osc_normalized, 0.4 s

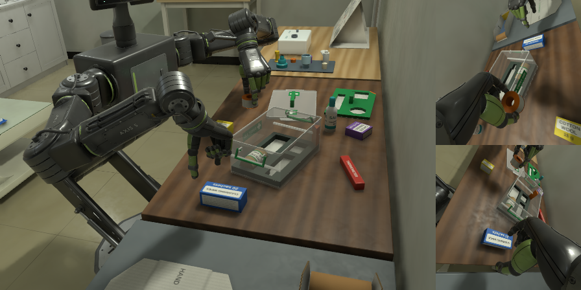R 465 -253 909, 0 -12 -99, 10 99 -12, 43, tips 15 7 125, 16 86 126, 6 44 74, -10 40 66, -21 40 59. L 389 96 927, 0 -2 -100, -75 66 -1, 27, tips 15 -18 125, 14 -75 126, 6 -45 63, -10 -43 56, -22 -42 51. Base. Camera 928 -879 1396, -49 72 -49, 84 53 -6

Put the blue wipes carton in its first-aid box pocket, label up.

[0.093, 0.259, -0.276, -0.028, 0.029, 0.388, 0.11, 0.000, 0.000, 0.000, 0.000, 0.000, 0.000, 0.000, 0.000, 0.000, 0.000, 0.000, 0.000, 0.000, 0.000, 0.000, 0.295, 0.579, 0.008, 0.000, -0.006, 0.372, 0.75, 0.000, 0.000, 0.000, 0.000, 0.000, 0.000, 0.000, 0.000, 0.000, 0.000, 0.000, 0.000, 0.000, 0.000, 0.000, 0.000, 0.000, 0.000]
